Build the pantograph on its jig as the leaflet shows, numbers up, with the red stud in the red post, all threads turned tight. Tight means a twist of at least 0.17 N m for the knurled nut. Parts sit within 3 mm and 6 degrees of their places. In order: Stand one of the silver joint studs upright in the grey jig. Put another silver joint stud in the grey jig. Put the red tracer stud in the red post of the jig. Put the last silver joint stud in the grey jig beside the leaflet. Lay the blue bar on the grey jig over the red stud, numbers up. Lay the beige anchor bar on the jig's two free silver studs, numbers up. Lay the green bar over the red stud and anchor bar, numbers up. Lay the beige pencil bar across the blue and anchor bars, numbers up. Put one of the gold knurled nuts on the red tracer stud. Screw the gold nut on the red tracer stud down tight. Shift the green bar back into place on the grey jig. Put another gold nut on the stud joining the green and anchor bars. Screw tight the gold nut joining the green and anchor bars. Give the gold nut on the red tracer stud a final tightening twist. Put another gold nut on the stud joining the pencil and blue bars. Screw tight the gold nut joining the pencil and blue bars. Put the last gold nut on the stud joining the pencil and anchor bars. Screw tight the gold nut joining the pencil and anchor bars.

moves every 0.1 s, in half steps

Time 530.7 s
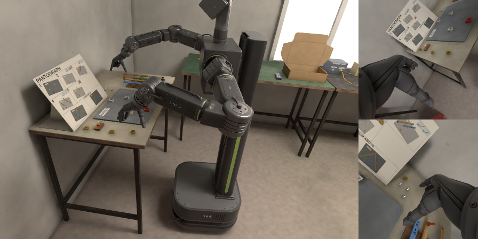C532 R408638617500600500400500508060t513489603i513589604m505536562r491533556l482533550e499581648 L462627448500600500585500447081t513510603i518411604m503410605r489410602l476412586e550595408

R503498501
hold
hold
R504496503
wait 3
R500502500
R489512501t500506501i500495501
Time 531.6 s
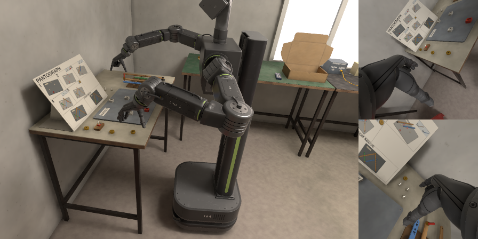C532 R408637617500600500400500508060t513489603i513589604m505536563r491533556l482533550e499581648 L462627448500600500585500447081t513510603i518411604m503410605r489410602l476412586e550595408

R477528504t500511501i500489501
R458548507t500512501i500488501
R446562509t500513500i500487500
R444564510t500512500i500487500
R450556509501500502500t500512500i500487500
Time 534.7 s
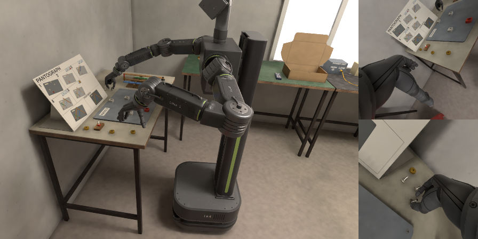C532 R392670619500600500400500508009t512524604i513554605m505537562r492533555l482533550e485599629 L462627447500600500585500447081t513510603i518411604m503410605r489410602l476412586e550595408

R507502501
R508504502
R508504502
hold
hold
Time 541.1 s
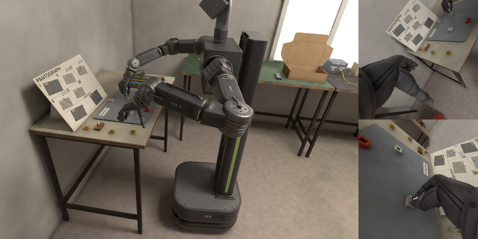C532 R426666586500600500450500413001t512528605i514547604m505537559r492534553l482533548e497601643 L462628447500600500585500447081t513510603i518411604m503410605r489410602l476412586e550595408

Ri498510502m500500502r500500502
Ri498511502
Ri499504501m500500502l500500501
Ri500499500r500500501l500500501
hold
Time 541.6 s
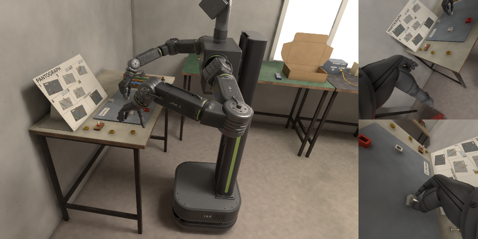C532 R426667586500600500450500413009t512525605i512556606m505537562r492534555l482533550e497601643 L462627447500600500585500447081t513510603i518411604m503410605r489410602l476412586e550595408

Rt500499500
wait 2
R502496499
R502492499
R500490500
hold
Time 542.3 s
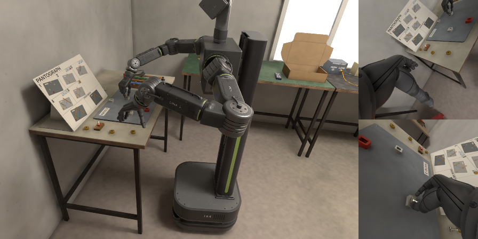C532 R426666586500600500450500413009t512524605i512555606m505537562r492534555l482533550e497601643 L462627447500600500585500447081t513510603i518411604m503410605r489410602l476412586e550595408

R500494500
hold
hold
hold
Rt500501500i500497500
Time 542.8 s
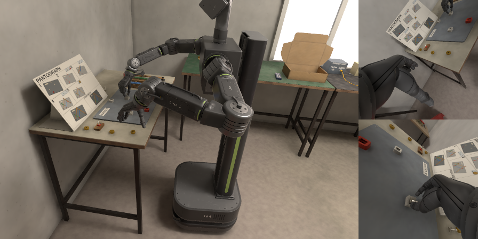C532 R426665586500600500450500413009t512524605i512555606m505537562r492534555l482533550e497600643 L462627447500600500585500447081t513510603i518411604m503410605r489410602l476412586e550595408

Rt501505500i501493500
Rt500505500
Rt500505500i501495500
Rt500502500i500497499
Rt500503499i500495498m500500499r500500499l500500499
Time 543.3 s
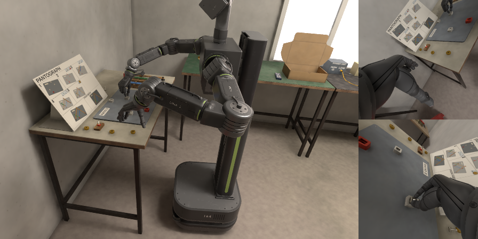C532 R426665586500600500450500413001t513529605i514548606m505537562r492534555l482533550e497600643 L462627447500600500585500447081t513510603i518411604m503410605r489410602l476412586e550595408

Rt500503500i500499500m500500501r500500501l500500501
Rt500503499i500498499m500500499r500500499l501500500
Ri500498499m500500499r500500499l500500499
Ri500497499m500500498r500500498
Rm500500498r500500498l500500498
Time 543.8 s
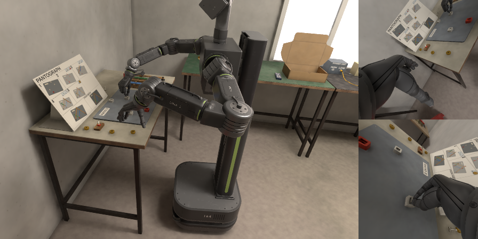C532 R426665586500600500450500413000t513531604i514545604m505537561r492534554l482533549e497600643 L462627447500600500585500447081t513510603i518411604m503410605r489410602l476412586e550595408

Ri500498500
hold
Rt500502500
hold
hold
hold
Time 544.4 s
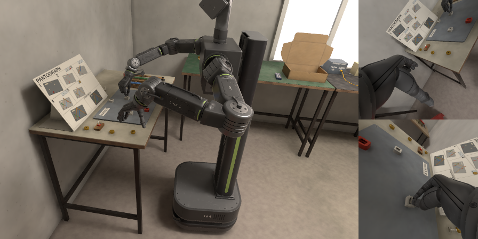C532 R426665585500600500450500413000t513531604i514544605m505537560r492534553l482533548e497600643 L462627447500600500585500447081t513510603i518411604m503410605r489410602l476412586e550595408

R501500502t500501500i500499500
hold
hold
Rt500500499i500501500
Rt500499500
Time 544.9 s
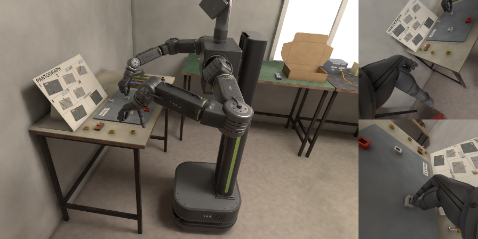C532 R426665586500600500450500413000t513531604i514544605m505537560r492534553l482533548e496600643 L462627447500600500585500447081t513510603i518411604m503410605r489410602l476412586e550595408

Rt500498500i500503500
Rt500497500i500503500
R503498501t500496500i499505500
Rt500494500i499508500m500500501r500500501l500500501
Rt500496500m500500502r500500502
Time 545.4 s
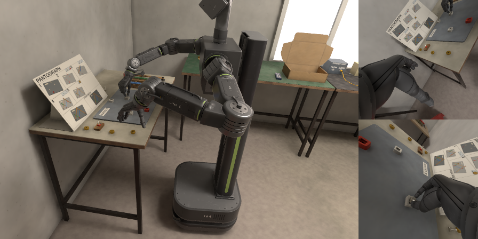C532 R426665586500600500450500413006t513525604i513551605m505537560r492534553l482533548e497600643 L462627447500600500585500447081t513510603i518411604m503410605r489410602l476412586e550595408

hold
Rl500500501
Rm500500501r500500501l500500501
hold
hold
R502500504492500502500
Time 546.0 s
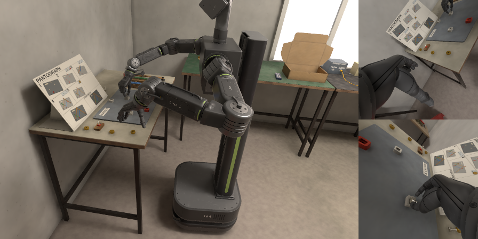C532 R426665586500600500450500413009t513524604i513554605m505537562r492534555l482533550e497600643 L462627447500600500585500447081t513510603i518411604m503410605r489410602l476412586e550595408

R501500506481500503500
R503500510473500505500
R503500510469500506500
R503500510468500504500
R501502511466500505500
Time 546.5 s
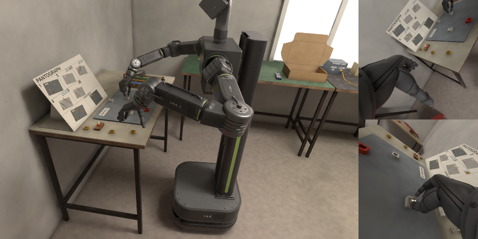C532 R426665586498599485450486414009t513524604i513554605m505537562r492534555l482533550e501606645 L462627448500600500585500447081t513510603i518411604m503410605r489410602l476412586e550595408

R501502511467500507500
R502502512467502507500e520534503
R503502510473502505500
R502500508477502504500
R502500504485500501500
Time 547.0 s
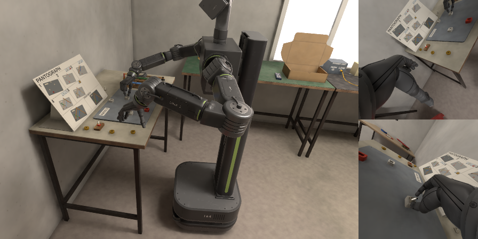C532 R426666588495593463451465420009t513524604i513554605m505537562r492534555l482533550e505612646 L462627448500600500585500447081t513510603i518411604m503410605r489410602l476412586e550595408

R501500502489500501500
hold
R501500502496500502500
hold
hold
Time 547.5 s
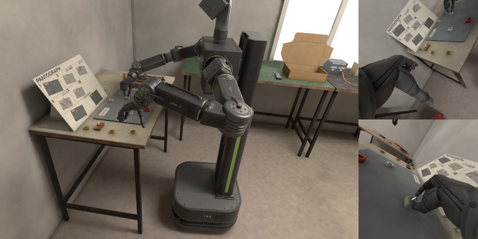C532 R426666588494591458451461422009t513524604i513554605m505537562r492534555l482533550e505614646 L462627448500600500585500447081t513510603i518411604m503410605r489410602l476412586e550595408

R503498501
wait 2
Rt500502500i500499500
R503498501t500505500i500497500
hold
Rt500504500i500496500
Rt500504500i500496500
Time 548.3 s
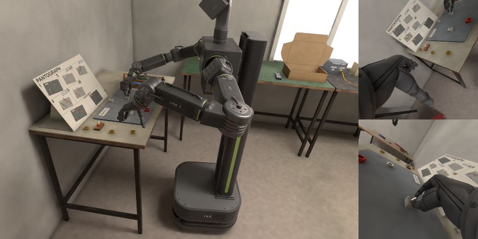C532 R426666588494591458451461422003t513529604i513551605m505537562r492534555l482533550e505614646 L462627448500600500585500447081t513510603i518411604m503410605r489410602l476412586e550595408

R502500499
Rt500502499
Rt500502499i500498499m500500498r500500499l501500499
R503498501t500501500i500499500m500499500r499500500l501500500
R503498501t500502500i500498500m500500499r500500499
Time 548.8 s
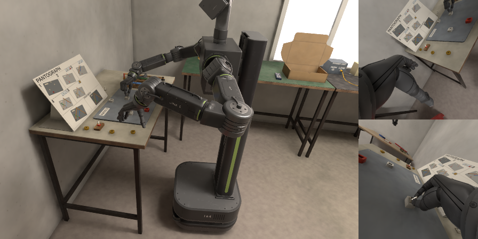C532 R426666588494591458451461422000t513531604i513548605m505537561r492534555l482533549e505614646 L462627448500600500585500447081t513510603i518411604m503410605r489410602l476412586e550595408

Rm500500499r500500499l500500499
Rm500500498r500500498
Rt500502499i500497499
Rt500503499
R502496499504500498500m500500499l500500499
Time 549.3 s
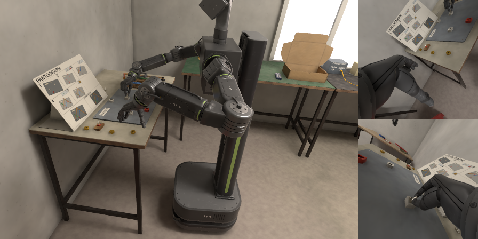C532 R426666588494591458451461422000t513532604i514547605m505537560r491534553l482533548e506614646 L462627448500600500585500447081t513510603i518411604m503410605r489410602l476412586e550595408

R501492497512500498500r500501499
R502488495519500497500
R501488493526500497500
R502490495528500496500
R502492495528500496500
